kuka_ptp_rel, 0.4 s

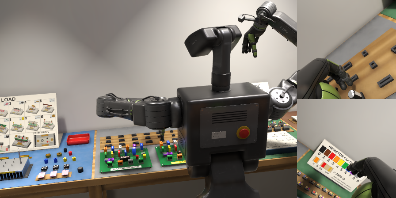R joints 132 58 -81 99 -85 102 -138, 424 -285 469, 0 0 -100, 100 0 0, 96, tips 15 -12 123, 21 106 124, 4 106 125, -13 107 122, -28 104 102. L joints 81 38 -98 104 40 -67 80, 541 128 55, 5 0 -100, -100 0 -5, 23, tips 15 -28 125, 24 -66 125, 6 -66 125, -10 -40 66, -21 -39 60. Torso joints 447. Base. Camera -997 371 753, 94 -11 -31, -13 -99 -5

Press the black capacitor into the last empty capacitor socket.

L: PTP_REL {A1 -1.40, A2 -0.27, A3 -0.31, A4 -0.69, A5 -1.54, A6 0.76, A7 0.58}
L: GRIP(23.1)
